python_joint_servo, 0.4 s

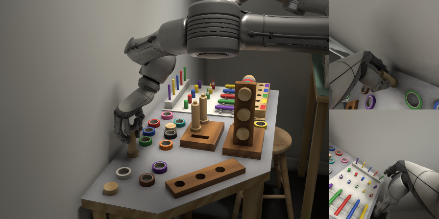R joints 50 74 -20 118 -110 92 -133, 546 -293 245, 0 0 -100, 100 0 0, 104, tips 9 -10 133, 25 112 135, 7 113 135, -11 113 131. L joints 91 46 -98 77 -113 80 -70, 721 234 63, 1 0 -100, -57 -82 0, 21, tips 15 -31 135, 26 -68 136, 7 -68 136, -11 -44 71. Torso joints 661. Base. Camera 317 1044 558, 31 -85 -42, -95 -32 -5
right.servo_j([0.870, 1.295, -0.352, 2.066, -1.926, 1.601, -2.329])
right.gripper.move(0.104)
right.move_thumb(0.009, -0.010, 0.133)
right.move_index(0.025, 0.112, 0.135)
right.move_middle(0.007, 0.113, 0.135)
right.move_ring(-0.011, 0.113, 0.131)
left.servo_j([1.588, 0.802, -1.716, 1.339, -1.966, 1.390, -1.221])
left.gripper.move(0.021)
left.move_thumb(0.015, -0.031, 0.135)
left.move_index(0.026, -0.068, 0.136)
left.move_middle(0.007, -0.068, 0.136)
left.move_ring(-0.011, -0.044, 0.071)
torso.move(0.661)
base.move(0.000, 0.000, 0.000)

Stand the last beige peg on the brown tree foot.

left.servo_j([1.622, 0.827, -1.711, 1.430, -1.955, 1.431, -1.183])
left.gripper.move(0.004)
left.move_thumb(0.016, -0.044, 0.130)
left.move_index(0.025, -0.063, 0.134)
left.move_middle(0.006, -0.062, 0.133)
left.move_ring(-0.011, -0.044, 0.068)
